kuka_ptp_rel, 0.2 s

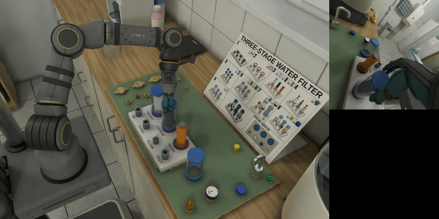R joints 123 -47 112 86 10 92 115, 447 0 170, 0 0 -100, -59 -80 0, 64, tips 12 1 104, 18 78 106, 4 77 105. Torso joints 573. Base. Camera 133 -571 822, 32 61 -72, 89 -46 -1

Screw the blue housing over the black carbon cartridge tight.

PTP_REL {A1 -10.13, A2 9.24, A3 -2.15, A4 11.36, A5 -10.41, A6 -15.83, A7 -11.47}
GRIP(64.6)
SET_torso({t1 -1.2})
